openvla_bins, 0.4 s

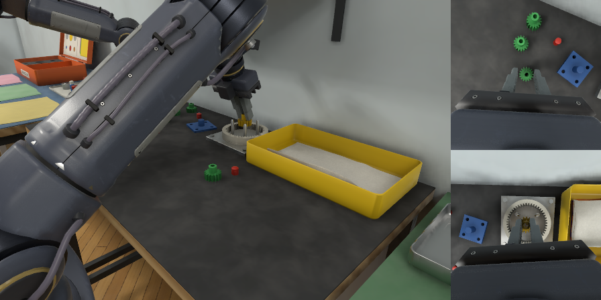R 49 -91 811, 29 70 66, 75 26 -61, 15. L -188 -133 956, 24 68 70, 84 22 -50, 32. Base. Camera 1144, -1 -91 -41

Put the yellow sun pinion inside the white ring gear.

129 132 129 128 128 128 0 128 128 128 128 128 128 74 128 128 128
